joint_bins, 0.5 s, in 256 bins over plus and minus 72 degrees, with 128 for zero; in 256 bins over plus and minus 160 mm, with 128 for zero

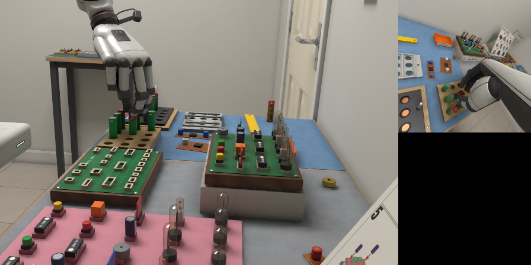R joints -13 -8 126 -58 56 69, 532 4 88, 0 0 -100, 71 -70 0, 23, tips 21 45 177, 34 89 178, 9 89 178, -14 57 94, -30 55 84. Torso joints 366. Base. Camera 769 -942 338, -8 95 -31, 100 9 4

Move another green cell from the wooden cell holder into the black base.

128 130 130 126 124 134 11 128 132 128 128 122 128 128 123 128 128 128 128 128 128 128 128 128 128 128
